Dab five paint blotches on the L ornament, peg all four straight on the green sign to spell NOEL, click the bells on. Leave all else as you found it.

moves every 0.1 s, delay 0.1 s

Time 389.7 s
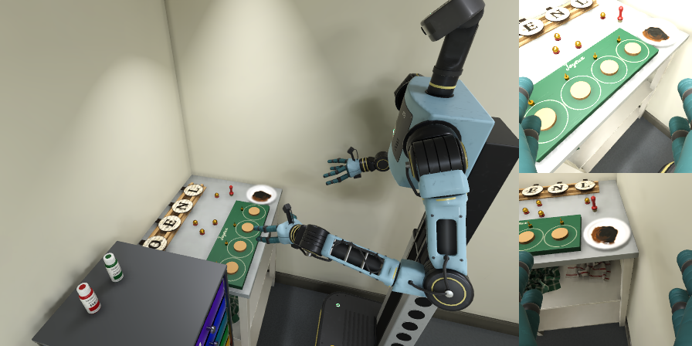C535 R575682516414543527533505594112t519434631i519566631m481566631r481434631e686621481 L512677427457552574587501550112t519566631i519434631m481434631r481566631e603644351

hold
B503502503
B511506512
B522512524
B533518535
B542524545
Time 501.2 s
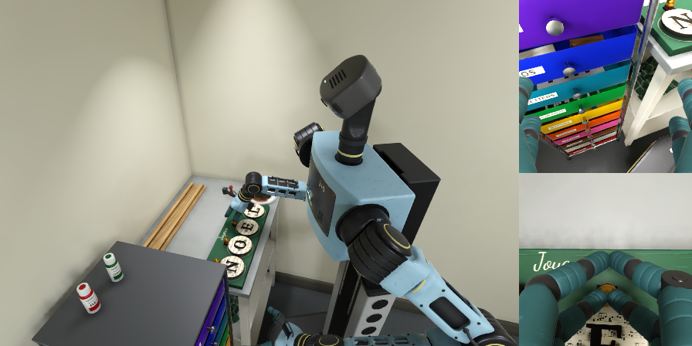C535 R468717482455589510523500597000t519497630i519510631m481509629r481494630e568678479 L501708355429552548556501583112t519566631i519434631m481434631r481566631e611653326

R501490503e498499504
R503492509500502500500e500498503
R505495518500504500500
R508499533500508500500
R511500545500511500500
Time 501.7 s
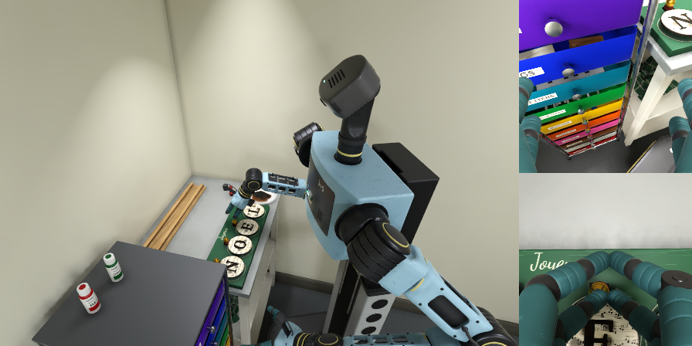C535 R469714486456589511526500597000t519497630i519510631m481509630r481495630e569677480 L501708355429552548556501583112t519566631i519434631m481434631r481566631e611653326

R513501552500512500500
R514500551501512500500e507494507
R511500542501510500500
R508501530501508500500
R504505517
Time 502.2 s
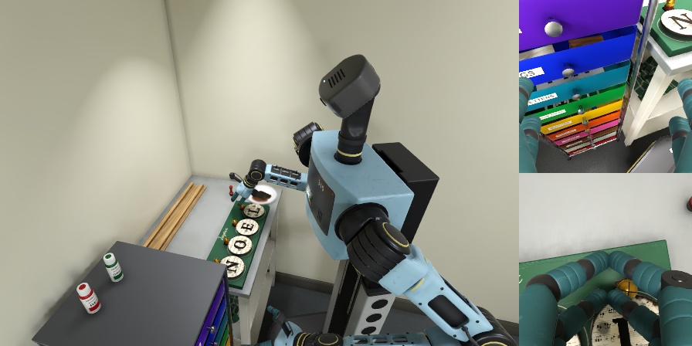C535 R474715506458589518541501591000t519497630i519510631m481509630r481495630e571675483 L501708355429552548556501583112t519566631i519434631m481434631r481566631e611653326

R502510507
R501514502
R501514500
R501512501
R501510501
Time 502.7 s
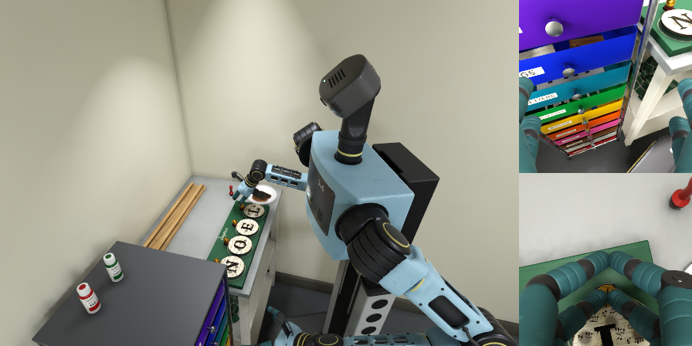C535 R474717509458588520543500590000t519497630i519510631m481509630r481494630e572675482 L501708355429552548556501583112t519566631i519434631m481434631r481566631e611653326

R502503502
R502496502
R502492502
R501490501
R500491499
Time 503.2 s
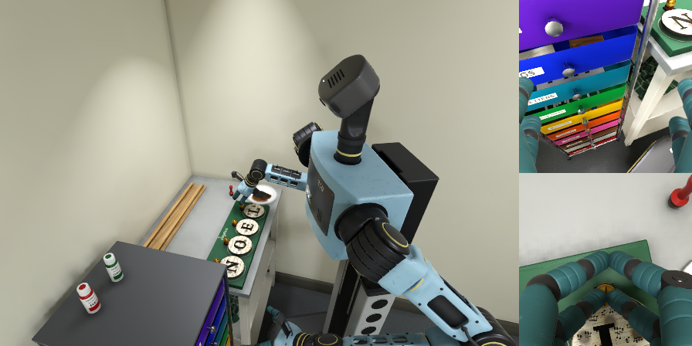C535 R475716510459589520543500590000t519497630i519510631m481508629r481494630e572675482 L500708355429552547556501583112t519566631i519434631m481434631r481566631e611653326

hold
hold
hold
hold
hold
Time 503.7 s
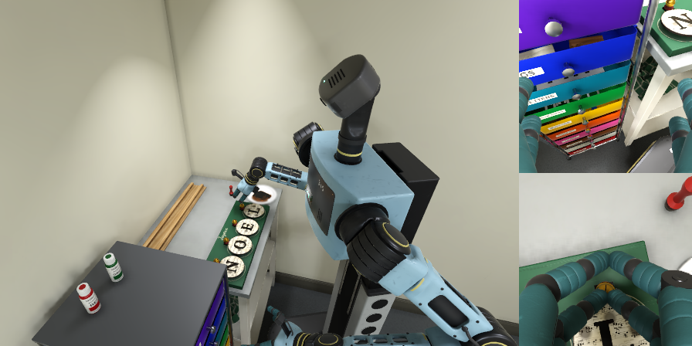C535 R475714509459589520543500590000t519497630i519510631m481508630r481495630e571675482 L501708355429552547556501583112t519566631i519434631m481434631r481566631e611653326

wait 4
R500492500t500496502i500502501m500503502r500497502e500499505
R500483502500501500500t500473506i500523505m500525506r500474506
R500470508499504499500t500451505i500548503m500549504r500449504
R500461515499508498500t500444498i500553499m500553499r500444499
R500454523498512497500t500460495
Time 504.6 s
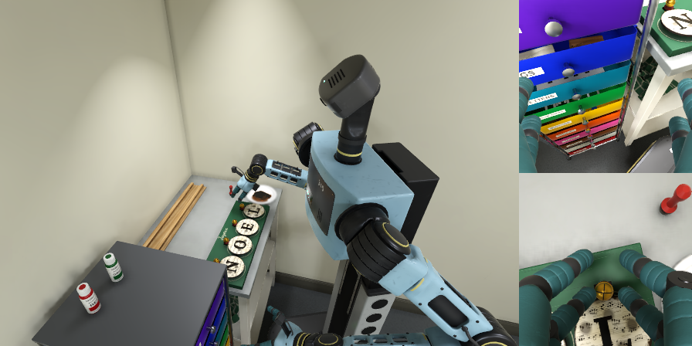C535 R475708511459589520546500589058t519463637i519537636m481537636r481465637e569676485 L501708355429552547556501583112t519566631i519434631m481434631r481566631e611653326

R500451528498514497500t500481494i500520495e467505523
R500453529498515496500e464503526
R500457527498514496500m500503499e463500527
R500465522498512497500t500499500
R500475516499509498500
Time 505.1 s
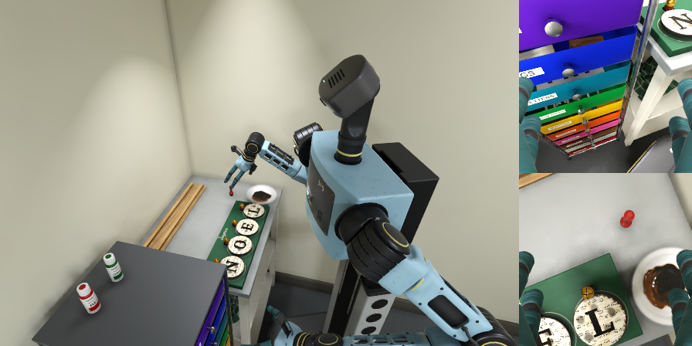C535 R475688522468591525562501578112t519435631i519566631m481566631r481435631e555677494 L501708355429552547556501583112t519566631i519434631m481434631r481566631e611653326

R500486509
hold
hold
hold
hold
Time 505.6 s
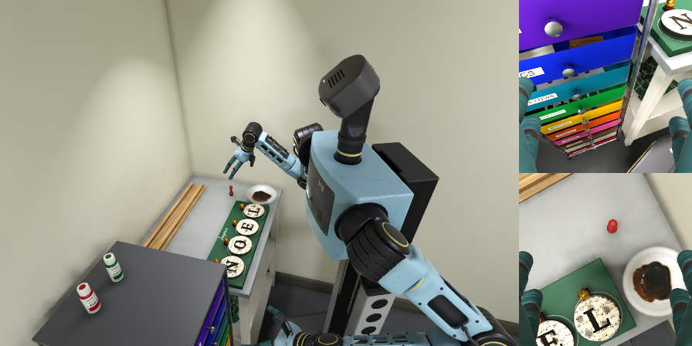C535 R475683525471592526567500575112t519434631i519566631m481566631r481434631e552677497 L501708355429552547556501583112t519566631i519434631m481434631r481566631e611653326

hold
hold
hold
R500499499
hold
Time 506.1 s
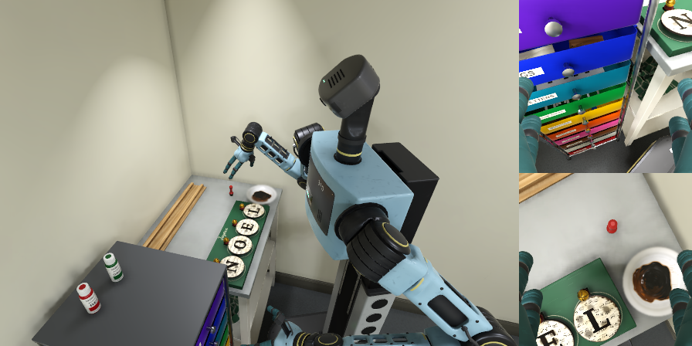C535 R475683525471592526567500575112t519434631i519566631m481566631r481434631e552677497 L500708355429552547556501583112t519566631i519434631m481434631r481566631e611653326

hold
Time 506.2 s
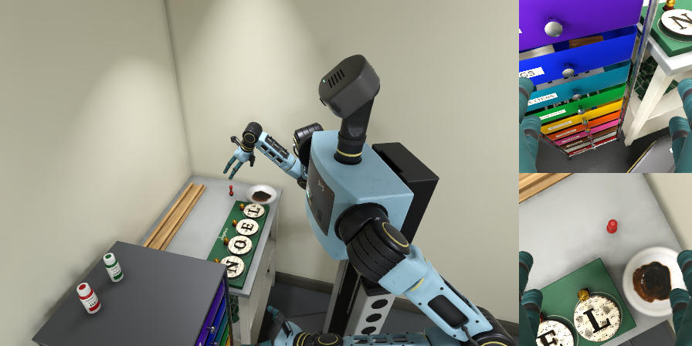C535 R475683525471592526567500575112t519434631i519566631m481566631r481434631e552677497 L501708355429552547556501583112t519566631i519434631m481434631r481566631e611653326

hold
R500500500
done
